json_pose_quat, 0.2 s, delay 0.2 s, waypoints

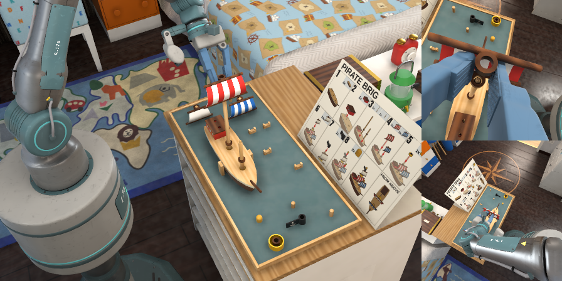R 492 131 336, 19 -68 -71, -96 -28 1, 20. Base. Camera 425 -875 1152, 2 70 -72, 99 -13 -10
{"arm": {"position": [0.492, 0.131, 0.336], "rotation": [0.234, 0.739, -0.554, 0.304], "gripper": 0.020}, "base": [0.000, 0.000, 0.000]}

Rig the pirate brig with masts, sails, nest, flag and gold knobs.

{"arm": {"position": [0.492, 0.131, 0.286], "rotation": [0.229, 0.737, -0.554, 0.310], "gripper": 0.000}}
